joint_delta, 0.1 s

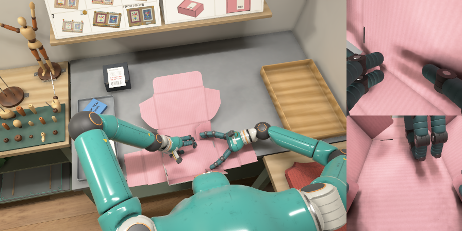R joints 35 56 -53 97 132 -44 -1, 377 -82 822, -1 93 -37, 100 1 -1, 126, tips 0 -75 146, 12 73 147, -12 73 147. L joints 102 41 -128 108 -13 -6 104, 407 3 814, 13 -61 -78, -16 76 -63, 44, tips 0 29 143, 12 -32 147, -12 -32 147. Torso joints 483. Base. Camera -94 170 1944, 51 -11 -85, -20 -98 1

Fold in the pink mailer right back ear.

R496508509499506490495500t500499500i500500500m500501499 L481501504491492501495536t500537501i500499500m500500500 T499 B500500500
